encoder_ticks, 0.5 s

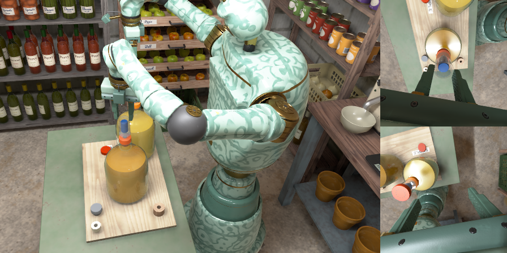R joints 127 55 -94 113 -111 127 -165, 404 -252 412, 0 0 -100, -1 -100 0, 89. L joints 114 18 -89 88 147 -120 2, 477 53 376, -1 0 -100, -94 34 1, 34. Torso joints 332. Base. Camera 556 888 1068, -26 -71 -66, -96 27 8
3494,2673,974,3334,784,3496,173,89,3345,2257,1039,3046,3724,679,2070,34,332,0,0,2048

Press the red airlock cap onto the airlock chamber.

3369,2599,979,3235,718,3406,466,66,3401,2380,1034,3147,3796,646,2074,34,332,0,0,2048
